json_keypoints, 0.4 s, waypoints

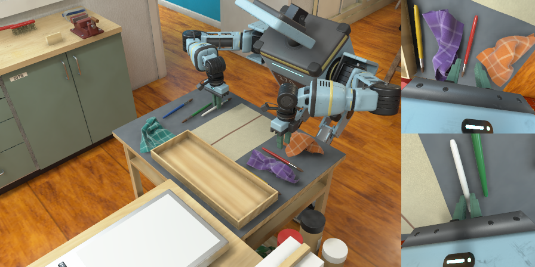R 425 -195 862, -1 0 -100, 5 -100 0, 10. L 494 250 939, -1 0 -100, -100 -3 1, 32. Base. Camera 1425 945 1890, -48 -62 -62, -76 65 -6
{"right": {"points": [426.1, -195.2, 982.1, 424.2, -180.2, 862.1, 425.8, -210.6, 862.1]}, "left": {"points": [494.3, 250.4, 1058.5, 467.6, 249.3, 938.7, 519.6, 251.0, 938.4]}, "base": [0.0, 0.0, 0.000]}

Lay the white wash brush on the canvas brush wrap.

{"right": {"points": [426.4, -195.5, 1003.8, 424.3, -182.0, 883.7, 425.8, -209.7, 883.8]}, "left": {"points": [494.5, 250.4, 1058.5, 468.7, 249.3, 938.6, 518.8, 250.9, 938.3]}}
